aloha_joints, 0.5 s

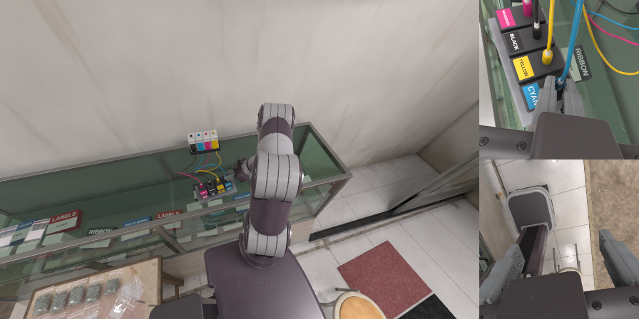R joints 29 -1 -2 135 0 48 -29, 275 -309 280, 0 0 -100, 0 -100 0, 94. L joints 67 24 51 95 -83 46 169, 38 541 77, -64 31 -70, 40 91 4, 11. Torso joints 917. Base. Head 74 51. Camera -39 72 788, 17 61 -78, 96 -28 0
[1.168, 0.413, 0.892, 1.661, -1.452, 0.795, 2.952, 0.12, 0.504, -0.021, -0.038, 2.365, 0.000, 0.836, -0.505, 1.00, 0.917, 0.000, 0.000, 0.000, 1.291, 0.890]

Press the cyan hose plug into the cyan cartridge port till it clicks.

[1.198, 0.440, 0.905, 1.633, -1.477, 0.744, 2.953, 0.00, 0.496, -0.025, -0.040, 2.365, -0.002, 0.842, -0.494, 1.00, 0.916, 0.000, 0.000, 0.000, 1.291, 0.890]
